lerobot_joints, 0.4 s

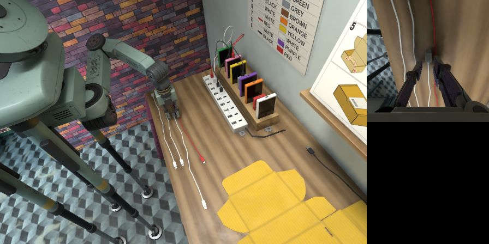R joints -85 103 81 145 75 84 -149, 498 50 33, 0 0 -100, 100 -1 0, 26. Torso joints 597. Base. Camera 497 -696 798, 3 66 -75, 94 -28 -20
{"j1.pos": -85.3, "j2.pos": 103.2, "j3.pos": 80.6, "j4.pos": 145.0, "j5.pos": 74.6, "j6.pos": 84.3, "j7.pos": -149.2, "grip.pos": 22, "t1.pos": 597.2, "forward.pos": 0.0, "left.pos": 0.0, "turn_left.pos": 0.0}

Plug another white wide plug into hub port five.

{"j1.pos": -85.2, "j2.pos": 102.7, "j3.pos": 82.8, "j4.pos": 145.5, "j5.pos": 76.9, "j6.pos": 83.4, "j7.pos": -149.6, "grip.pos": 19, "t1.pos": 597.2, "forward.pos": 0.0, "left.pos": 0.0, "turn_left.pos": 0.0}
